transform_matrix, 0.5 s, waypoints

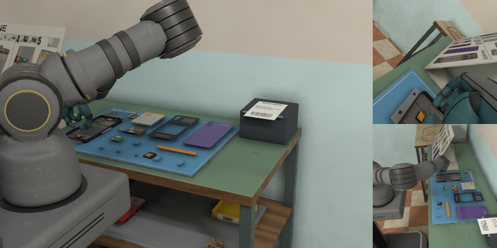R 394 210 849, 0 6 -100, -1 100 6, 7, tips 14 25 91, 15 52 92, 5 37 62. Base. Camera -429 -539 1278, 82 44 -36, 46 -89 -3
matrix: -1.000 -0.011 -0.001 0.394 -0.011 0.998 0.059 0.210 0.000 0.059 -0.998 0.849; gripper: 0.007; thumb: 0.014 0.025 0.091; index: 0.015 0.052 0.092; middle: 0.005 0.037 0.062
base: 0.000 0.000 0.000

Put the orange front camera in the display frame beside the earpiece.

matrix: -1.000 -0.011 -0.001 0.394 -0.011 0.998 0.059 0.210 0.000 0.059 -0.998 0.837; index: 0.015 0.054 0.092; middle: 0.005 0.036 0.063
